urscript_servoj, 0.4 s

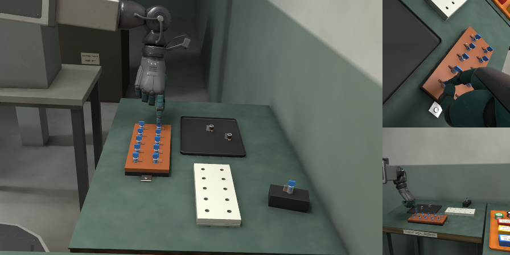R joints 1 82 123 -16 -88 104, 641 -44 66, 4 34 -94, -24 -91 -34, 0, tips 33 78 94, 28 110 116, 5 29 74, -8 26 68, -19 28 64. Torso joints 680. Base. Camera 449 -970 495, 27 84 -46, 96 -28 7
servoj([0.0146, 1.4241, 0.123, -0.2791, -1.5387, 1.8146])
rq_move(255)
set_thumb([0.033, 0.078, 0.094])
set_index([0.028, 0.110, 0.116])
set_middle([0.005, 0.029, 0.074])
set_ring([-0.008, 0.026, 0.068])
set_little([-0.019, 0.028, 0.064])
set_torso([0.680])
set_base([0.000, 0.000, 0.0000])

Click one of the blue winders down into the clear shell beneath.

servoj([0.0329, 1.4482, 0.118, -0.2357, -1.5582, 1.7853])
set_index([0.029, 0.109, 0.116])
set_little([-0.018, 0.029, 0.064])
